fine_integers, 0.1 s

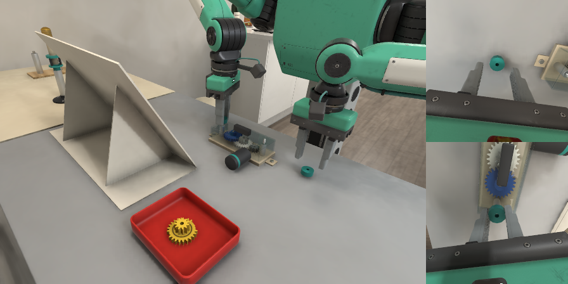R 517 -26 65, 0 0 -100, 93 38 0, 25. L 484 221 49, 0 -1 -100, 7 -100 1, 45. Base. Camera 960 406 354, -59 -62 -51, -74 68 3
51715,-2626,6496,-17545,-26058,-48,2500,48442,22111,4902,31347,1078,11,4504,0,0,0

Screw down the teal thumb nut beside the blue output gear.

51748,-2687,6428,-21004,-23367,-24,0,48466,22095,4897,31361,1078,-7,4504,-2,8,-2
